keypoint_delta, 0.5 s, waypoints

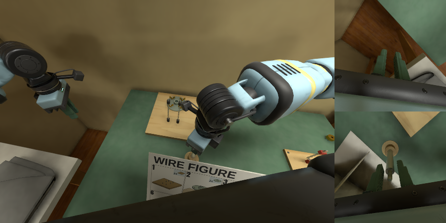R 104 403 166, 0 100 0, 65 0 76, 30. L -348 368 280, 0 100 -1, 34 -1 -94, 17. Base. Head -10 52. Camera 529, 0 79 62, 100 0 0

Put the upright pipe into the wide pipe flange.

R500501500519500523481500478 L500500500500500500500500500 B500500500
